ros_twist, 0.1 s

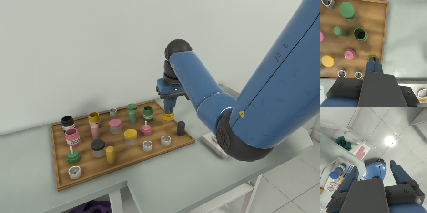R 637 -213 205, 0 0 -100, -17 -99 0, 94. L 543 412 89, 23 11 -97, 44 -90 0, 4. Base. Camera -103 397 475, 86 6 -51, 8 -100 1

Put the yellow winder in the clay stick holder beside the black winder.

right_twist: {linear: {x: 0.000, y: 0.000, z: 0.000}, angular: {x: 0.00, y: 0.00, z: 0.00}}
right_gripper: {position: 0.094}
left_twist: {linear: {x: -0.006, y: -0.190, z: 0.068}, angular: {x: 0.00, y: -0.01, z: -0.43}}
left_gripper: {position: 0.000}
cmd_vel: {linear: {x: 0.000, y: 0.000}, angular: {z: 0.00}}
